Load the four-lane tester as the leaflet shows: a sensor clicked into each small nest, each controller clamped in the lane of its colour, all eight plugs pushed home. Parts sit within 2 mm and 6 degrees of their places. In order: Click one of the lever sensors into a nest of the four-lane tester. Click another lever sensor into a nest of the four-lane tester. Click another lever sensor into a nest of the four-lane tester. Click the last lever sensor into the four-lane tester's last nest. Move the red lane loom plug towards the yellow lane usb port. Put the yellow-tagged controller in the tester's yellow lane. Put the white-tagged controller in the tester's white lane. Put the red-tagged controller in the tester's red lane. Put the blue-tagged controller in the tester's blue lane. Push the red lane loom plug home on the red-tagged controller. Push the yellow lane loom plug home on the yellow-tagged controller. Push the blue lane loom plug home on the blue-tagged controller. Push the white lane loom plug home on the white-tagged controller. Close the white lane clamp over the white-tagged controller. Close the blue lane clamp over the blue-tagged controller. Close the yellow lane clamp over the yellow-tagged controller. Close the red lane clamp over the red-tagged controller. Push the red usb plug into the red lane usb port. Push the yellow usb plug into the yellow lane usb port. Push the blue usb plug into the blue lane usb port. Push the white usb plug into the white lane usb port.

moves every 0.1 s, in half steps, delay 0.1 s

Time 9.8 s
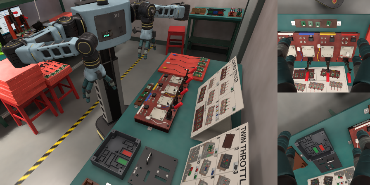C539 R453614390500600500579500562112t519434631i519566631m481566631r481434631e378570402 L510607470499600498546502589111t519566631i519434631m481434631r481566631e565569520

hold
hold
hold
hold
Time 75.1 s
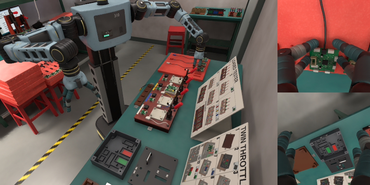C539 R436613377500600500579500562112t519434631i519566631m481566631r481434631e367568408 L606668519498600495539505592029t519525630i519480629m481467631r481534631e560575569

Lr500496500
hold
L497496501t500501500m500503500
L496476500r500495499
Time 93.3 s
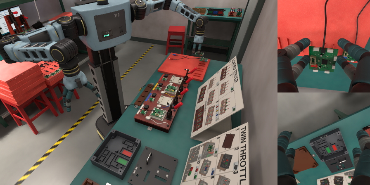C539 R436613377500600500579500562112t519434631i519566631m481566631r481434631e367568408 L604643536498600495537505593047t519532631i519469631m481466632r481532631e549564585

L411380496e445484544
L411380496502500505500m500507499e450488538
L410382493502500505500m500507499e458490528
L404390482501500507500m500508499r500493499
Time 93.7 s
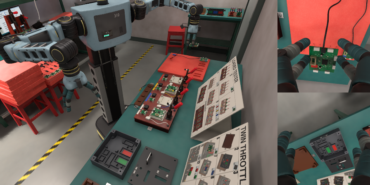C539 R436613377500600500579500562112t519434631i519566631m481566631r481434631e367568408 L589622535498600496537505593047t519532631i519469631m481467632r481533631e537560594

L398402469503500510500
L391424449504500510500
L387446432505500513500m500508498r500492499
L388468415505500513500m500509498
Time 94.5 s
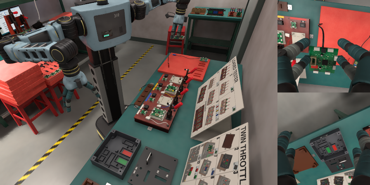C539 R436613377500600500579500562112t519434631i519566631m481566631r481434631e367568408 L555604516487599501536503593047t519532631i519469631m481467631r481533631e547561587

L371508434511502526500
L372514454516502535500
L374518470523502540500m500510499
L378522480526502543500r500490499
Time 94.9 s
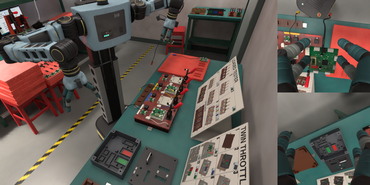C539 R436613377500600500579500562112t519434631i519566631m481566631r481434631e367568408 L536605505474596509536502593047t519532631i519469631m481467631r481533631e557565575

L382530486527502544500
L397558488523502540500e531532441
L419588491515500532500r500489498
L455616493504496517500m500511498
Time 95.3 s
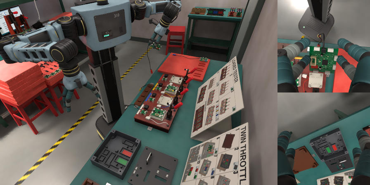C539 R436613377500600500579500562112t519434631i519566631m481566631r481434631e367568408 L518612503454586522538496592047t519532631i519469631m481467631r481533631e562571564

L491628490492494503500
L532620481484496487500r500489498
L567606469481498473500
L591592457478500463500
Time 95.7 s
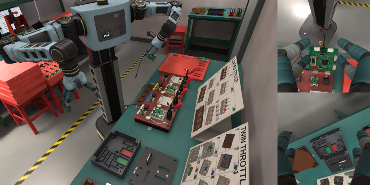C539 R436613377500600500579500562112t519434631i519566631m481566631r481434631e367568409 L517631500452586519536499593047t519532631i519469631m481467631r481533631e562575563

L603584449478500459500m500512498r500488498
L606578446477500456500
L608576447477500456500
L607572449477500456500
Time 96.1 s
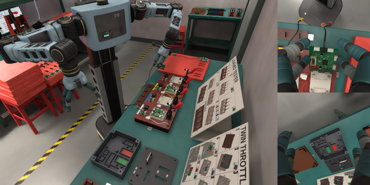C539 R436614377500600500579500562112t519434631i519566631m481566631r481434631e367568408 L531643493469594510536502593047t519532631i519469631m481467631r481532631e563577561

L603568449478500459500
L588556458480500464500m500513498
L568544465486500471500r500487498
L543526479491500481500
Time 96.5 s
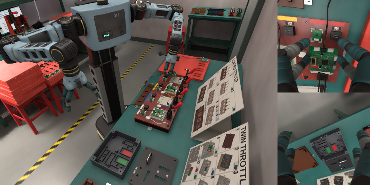C539 R436613377500600500579500562112t519434631i519566631m481566631r481434631e367568409 L549655484492600498537505593047t519532631i519469631m481468631r481533631e563580558

hold
hold
hold
Lm500514498
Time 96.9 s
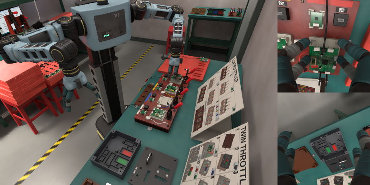C539 R436613377500600500579500562112t519434631i519566631m481566631r481434631e366568409 L553657482497600496537505593047t519532631i519469631m481468631r481532631e563581557

L499500502r500486498
hold
hold
L500500504m500514497r500486497
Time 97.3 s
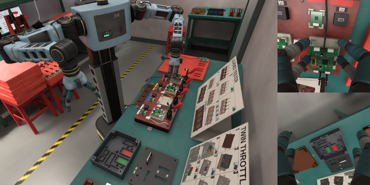C539 R436613377500600500579500562112t519434631i519566631m481566631r481434631e367568409 L553657482498600495537505593047t519532631i519469631m481468631r481533631e563581558

hold
Lr500485497
hold
hold
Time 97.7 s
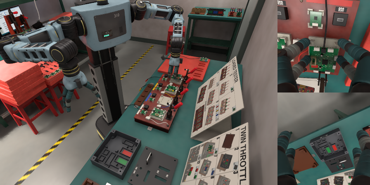C539 R436613377500600500579500562112t519434631i519566631m481566631r481434631e367568409 L554657482498600495537505593047t519532631i519469631m481468631r481532631e563581558

hold
L502508501500502504500m500515497
L502516501500502511500
L502522501502504512500
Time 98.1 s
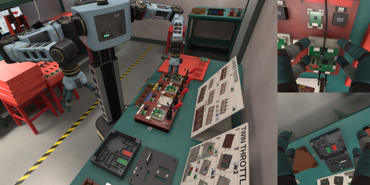C539 R436613377500600500579500562112t519434631i519566631m481566631r481434631e367568409 L554658482497600496538505593047t519532631i519469631m481468631r481532631e563581558

L502522501500504511500r500484497
L501520503
L501518503
Lm500515496r500484496
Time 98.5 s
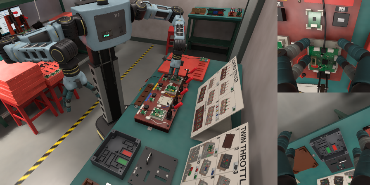C539 R436613377500600500579500562112t519434631i519566631m481566631r481434631e367568409 L554662482491600496539507592047t519532631i519469631m481468631r481532631e563582557

hold
hold
Lm500516497
Lm500516497r500484497
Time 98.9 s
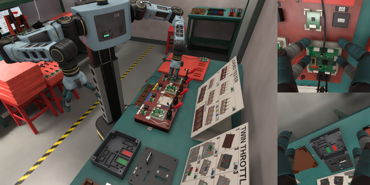C539 R436613377500600500579500562112t519434631i519566631m481566631r481434631e367568408 L554662482491600496539507592047t519532631i519469631m481468631r481532631e563582557

hold
Lt500506500i500493499m500509498r500491498
Li500493500m500508499r500492499
Lm500507499r500493499
Lm500506499r500494499
Li500499500m500505499r500495499
